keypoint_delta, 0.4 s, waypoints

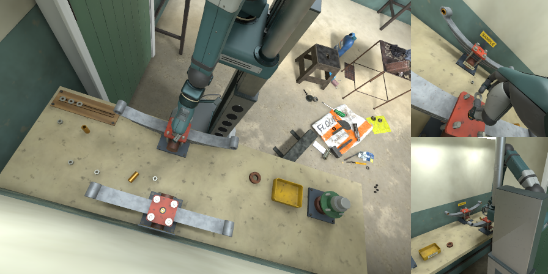R 52 708 296, -1 100 0, -43 0 -90, 9, tips 17 30 107, 18 63 108, 6 45 63. Base. Camera 866, 19 91 37, 98 -21 0

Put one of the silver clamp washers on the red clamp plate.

R506502498496500492504500508t500504498i501493497m500499500 B500500500
